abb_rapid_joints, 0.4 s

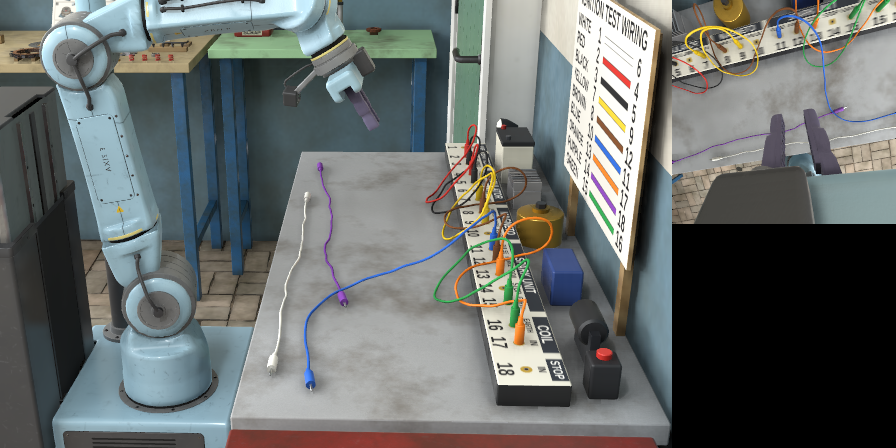R joints -10 -17 -6 102 -28 75 -15, 402 -6 236, 52 -5 -86, -2 -100 4, 21. Torso joints 276. Base. Camera 412 -1302 597, -5 92 -38, 100 4 -1
MoveAbsJ [-10.2,-16.6,-6.2,102.0,-28.2,75.0,-15.2], vmax, fine, tool0;
g_MoveTo 20.5;
Set_torso [275.8];
Set_base [0.0,0.0,0.0];

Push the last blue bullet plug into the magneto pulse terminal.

MoveAbsJ [-2.0,-14.8,-1.9,101.2,-23.1,75.2,-20.1], vmax, fine, tool0;
Set_base [0.0,0.1,0.0];
